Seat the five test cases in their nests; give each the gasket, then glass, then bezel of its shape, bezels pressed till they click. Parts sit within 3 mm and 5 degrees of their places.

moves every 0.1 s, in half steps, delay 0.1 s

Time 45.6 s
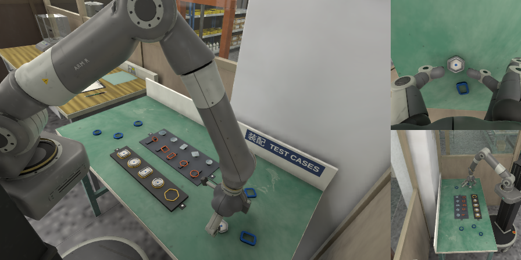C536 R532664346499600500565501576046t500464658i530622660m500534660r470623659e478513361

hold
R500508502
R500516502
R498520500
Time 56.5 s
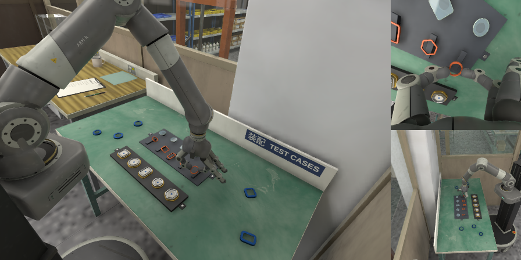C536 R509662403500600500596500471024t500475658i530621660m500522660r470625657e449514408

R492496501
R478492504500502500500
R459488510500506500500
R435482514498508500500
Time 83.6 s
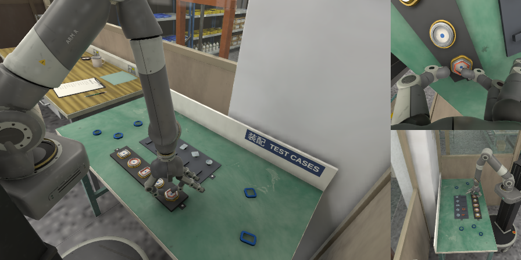C536 R482664374501600495596500527021t500476658i530624657m500520660r470625657e457499381

R487500496509504502500t500500499m500498499
R493500497506502501500t500503498i500497502m500493497r500496504
Rt500501499i500500499m500498499r500499500
Rt500503499i500497502m500496499r500497503
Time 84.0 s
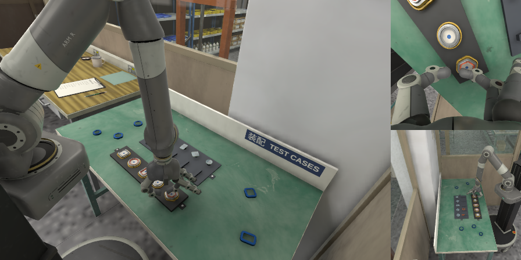C536 R480664373500600500597500526014t500478657i530622659m500515658r470622659e460498373

R498500500t500501501i500503498m500504502r500502498
hold
hold
Rr500504497
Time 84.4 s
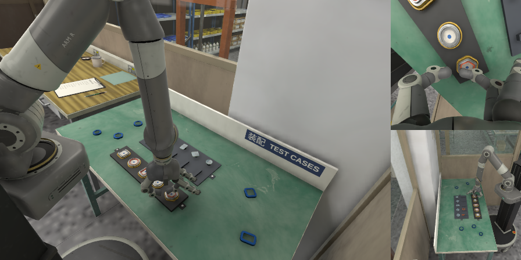C536 R480664373500600500597500526016t500479658i530625656m500518660r470622660e460498373

R500502500
R500508500r500503497
R500510500
R502510500
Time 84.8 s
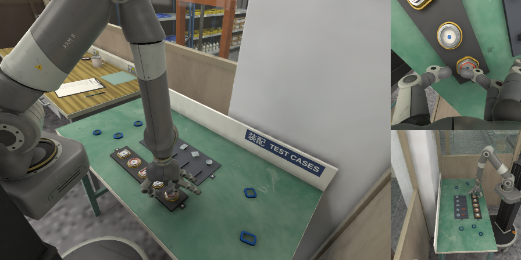C536 R480665373500600500597500526017t500479658i530625657m500519660r470625657e461499373

R502506500
hold
R500500500500498500500
R500500498500494500500
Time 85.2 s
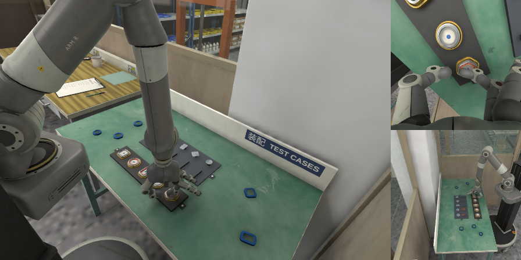C536 R480666373500600500596500526017t500479658i530625657m500519660r470625657e462500372

R501500496500490500500
R501500496500490500500
R502500498500492500500
hold
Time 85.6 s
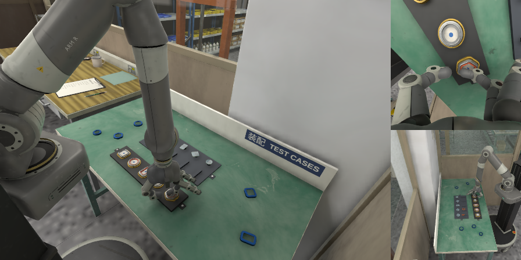C536 R480666373500600500594500533017t500479658i530625657m500519660r470625657e463500372

R500498500
R500494500
R499488496
R502480491
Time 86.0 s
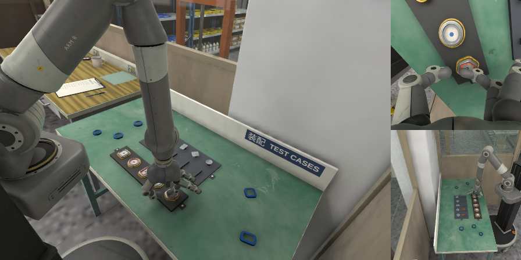C536 R480665372500600500594500533017t500479658i530625657m500519660r470625657e462499372

R504478487
R504482487
R504490491
R501496496
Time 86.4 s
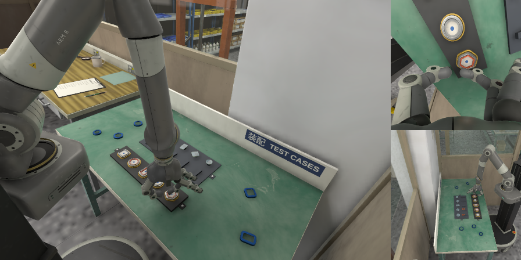C536 R481661370500600500594500533017t500479658i530625657m500519660r470625657e459496371

R500500498
hold
hold
R499496516500496502500t500492500m500508500
R496492535502494502500e481496530
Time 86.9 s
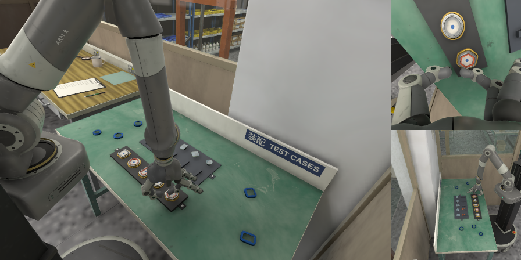C536 R481661371499600500594500535019t500478658i530625657m500520660r470625657e458496372

R493486560503490504500m500507500e473494540
R492482581505484503500e467494543
R493484593507480503500
R490488599507480505500
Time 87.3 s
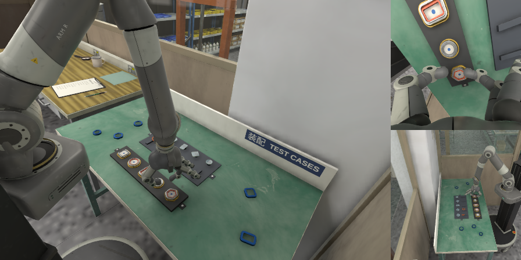C536 R479658385497600503590501543032t500471658i530625657m500527660r470625657e453494378

R490494603507480505500
R490500603507480505500
R488500604509480504500
R488500604509480504500
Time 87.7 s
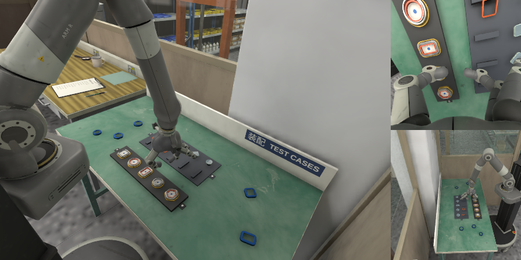C536 R477657408493600507582502557033t500471658i530625657m500527660r470625657e448496388

R490502603509480504500
R490506601509480502500
R490516591509482502500
R492524579509484502500
